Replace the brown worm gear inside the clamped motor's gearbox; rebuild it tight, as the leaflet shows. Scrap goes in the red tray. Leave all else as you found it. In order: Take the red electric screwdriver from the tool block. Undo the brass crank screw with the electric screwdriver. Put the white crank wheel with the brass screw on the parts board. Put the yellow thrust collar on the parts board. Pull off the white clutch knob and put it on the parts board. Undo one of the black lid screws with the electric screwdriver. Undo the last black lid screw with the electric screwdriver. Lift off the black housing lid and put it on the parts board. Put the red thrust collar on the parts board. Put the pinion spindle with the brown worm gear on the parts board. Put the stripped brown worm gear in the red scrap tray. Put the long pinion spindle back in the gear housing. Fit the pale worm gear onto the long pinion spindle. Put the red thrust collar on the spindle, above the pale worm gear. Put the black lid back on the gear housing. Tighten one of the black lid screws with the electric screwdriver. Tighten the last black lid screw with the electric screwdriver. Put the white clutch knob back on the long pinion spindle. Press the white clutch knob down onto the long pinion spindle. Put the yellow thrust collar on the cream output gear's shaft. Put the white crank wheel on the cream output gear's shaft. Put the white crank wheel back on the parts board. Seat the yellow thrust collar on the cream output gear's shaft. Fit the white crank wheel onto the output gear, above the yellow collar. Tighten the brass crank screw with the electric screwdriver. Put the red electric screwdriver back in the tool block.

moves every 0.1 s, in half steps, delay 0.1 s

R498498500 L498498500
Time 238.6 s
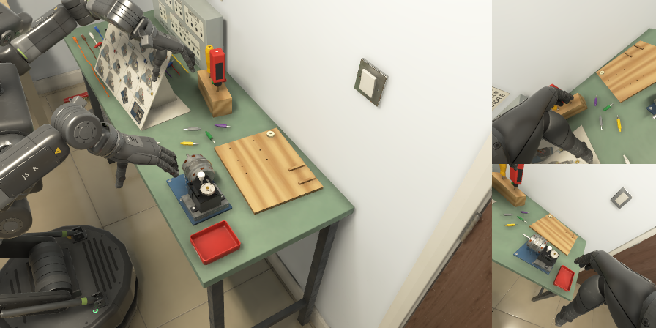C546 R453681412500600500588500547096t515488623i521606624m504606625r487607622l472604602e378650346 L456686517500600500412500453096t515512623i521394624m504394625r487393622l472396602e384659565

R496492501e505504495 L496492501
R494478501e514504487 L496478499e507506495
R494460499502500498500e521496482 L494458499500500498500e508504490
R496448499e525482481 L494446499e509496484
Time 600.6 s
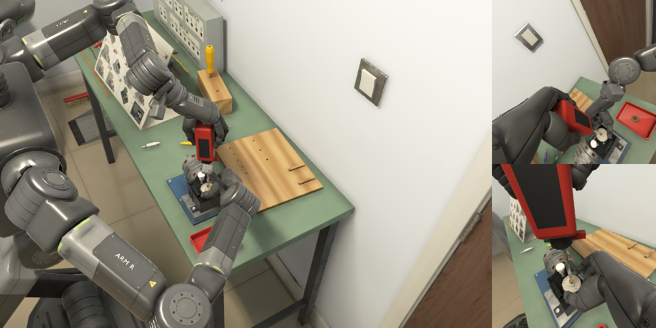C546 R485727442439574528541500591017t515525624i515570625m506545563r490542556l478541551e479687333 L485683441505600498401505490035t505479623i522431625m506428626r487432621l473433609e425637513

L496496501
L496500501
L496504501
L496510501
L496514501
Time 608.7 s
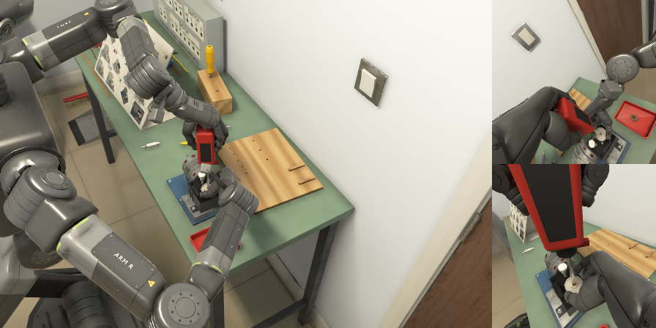C546 R484727442439574528542501591016t513525624i518567625m506545563r490543556l478542551e479687333 L485686441506600497400505492036t509478623i523429626m506427626r487434622l473433609e425639514

R502500500 L498498502r501505499
hold
Lt505465488i498520493
hold
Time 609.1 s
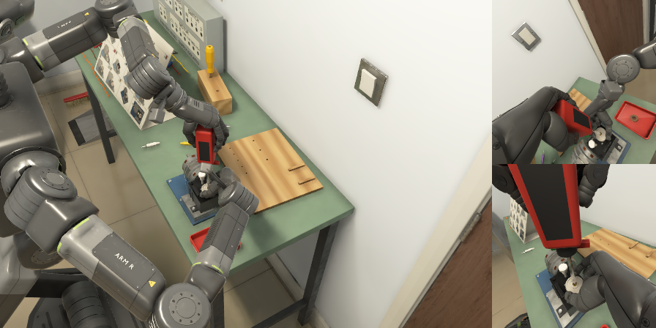C546 R484727442439574527542501591016t513526624i517567625m506545563r490543556l478542551e479687333 L485686441506600497400506492034t502478622i522431625m506427626r486433622l473433609e425639514

R498498500500500500500
Lt507464488i499520494
Rt504537484
hold
R498498500 Lt508464488
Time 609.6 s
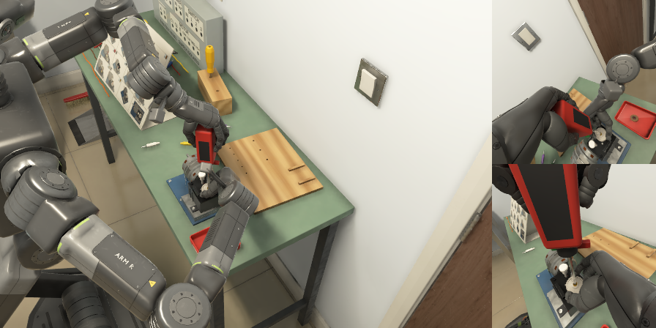C546 R484727443438574527541501591016t512526624i516567625m506545563r490543556l478542551e479687333 L485686441506600497400505492034t502479623i522431625m506427625r486433623l473433609e425639514

Rt506537484
hold
hold
hold
Lt508464488r501504499
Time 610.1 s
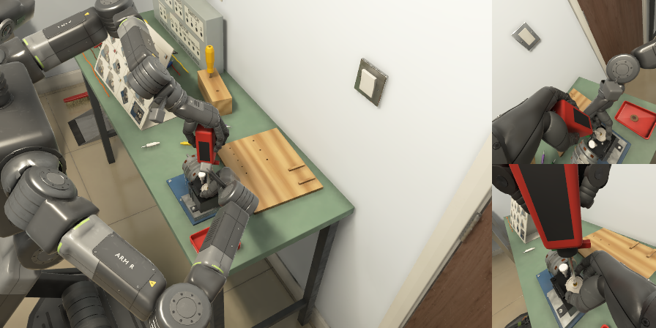C546 R483727443438574527541501591016t512526624i516567625m506545563r490543556l478542551e479687333 L485686441506600497400505492035t503479623i522431625m506427625r486434622l473433609e425639514

hold
Rt508537484i505466485
hold
Rt505526492i503476492 L498498500500498500500t509463488m499515496r501504498
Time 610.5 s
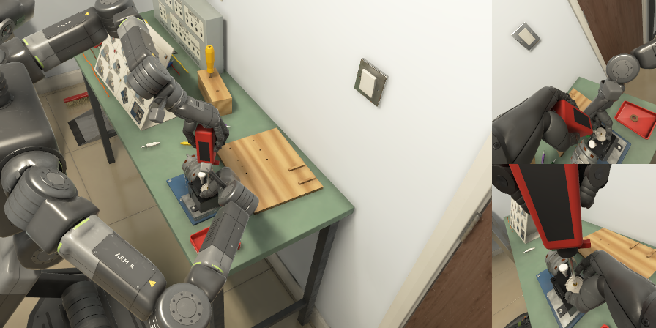C546 R483727443438574527541501591016t512526624i516567625m506545563r490543556l478542551e479687333 L485686441506600497400505492035t503479623i522431625m506427625r487433622l473433609e425639514

R502500500t501506499i501494499 L498496500500490500500
R504502499t500499500i501500500 L498496502500484500500
Rt499499500i500501500 L498492502
Rt498499500i500502500 L498488502
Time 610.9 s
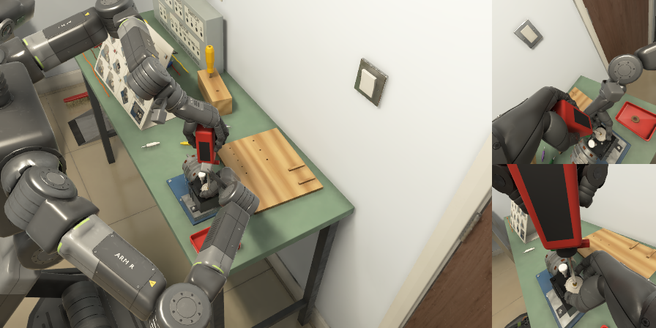C546 R484727443438574527541501591018t513524624i516569625m506545563r490543556l478542551e479687334 L485686441506600497401505487035t503479623i523431625m506427626r487433622l473433609e426639513

R500498500t498498500i500502500 L498484500
Rt500492499i500507500m500499503r500499502l500499501 L496480501t511463488m499515495
Rt501488499i500512500m500499506r500500504l500498505 L496476501
R498494500t502488499i499510500r500499504l500499504 L496470501
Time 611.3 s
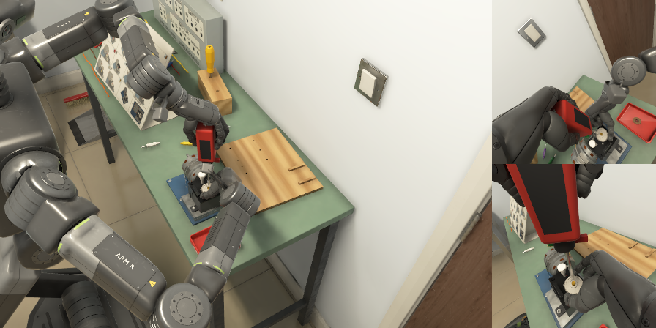C546 R484727442438574527541501591023t513521624i516572625m506545563r490543556l478541551e479687334 L485684441506600497401505485035t504479623i523431625m506427626r487434622l473433609e426638512

R502486498t502496500i499504500m500500506r500497504l501498504 L498470500
R509474492500502498500t501501501i499498500m500500506r500497504l501499504 L498468500
R515462481497504496500m500499505r500499505l501499504 L496466501
R518450466495506493500 L493462505
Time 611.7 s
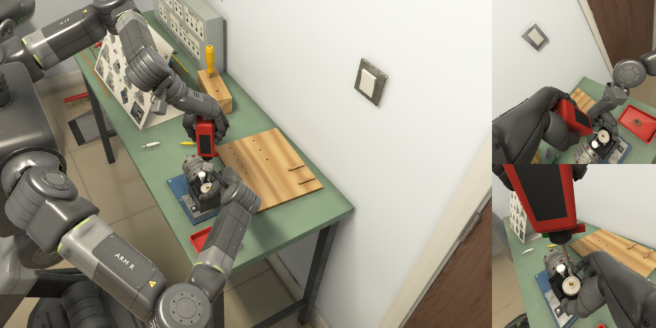C546 R486725442439574528542501591036t515512624i515581625m506544571r490540562l479539556e479686333 L485680441506600497401505485035t505479623i523431625m505427626r487434622l473433609e425636512

R521438447492512487500t500501500r500500502 L483454517500498500500
R520432431489516484500r500500501l500500501 L470452536500494500500
R520428421488520482500 L450458560500490500500e458476547
R519426419486520482500 L436468579500490500500e441478564
